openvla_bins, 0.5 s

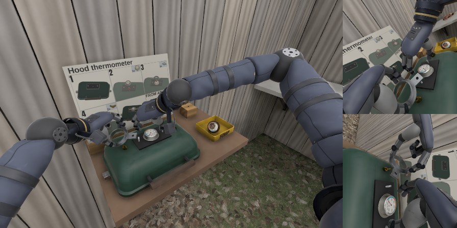R -79 50 613, 2 53 85, -100 -6 6, 65, tips 15 7 124, 24 89 125, 6 86 126, -10 41 65, -21 39 58. L -186 72 552, 20 58 79, -22 81 -54, 53, tips 15 -14 124, 24 -80 126, 6 -84 125, -10 -43 56, -22 -42 51. Camera 486, 2 -85 -53

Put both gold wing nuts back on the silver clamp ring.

187 104 155 72 95 100 78 128 140 128 128 116 128 128 117 128 128 128 128 128 128 128 161 115 144 95 81 106 101 128 128 128 128 128 128 128 128 128 128 128 128 128 128 128
